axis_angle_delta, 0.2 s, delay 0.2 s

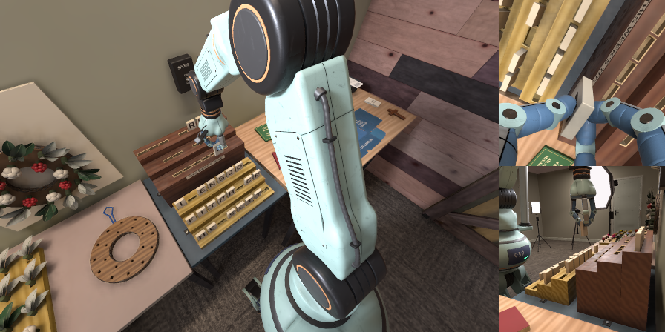R 484 -51 259, 4 0 -100, 100 0 4, 5, tips 0 -14 145, 6 7 143, -5 7 143. Base. Camera 29 164 790, 46 -37 -80, -63 -78 0

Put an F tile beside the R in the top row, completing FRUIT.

position: 7.5 4.7 4.5; rotation: 0.13 -0.99 0.02 0.7; gripper: 2.0; thumb: 0.0 2.6 -1.7; index: -2.5 -1.8 -2.4; middle: 2.4 -1.7 -2.3
base: 0.0 0.0 0.0
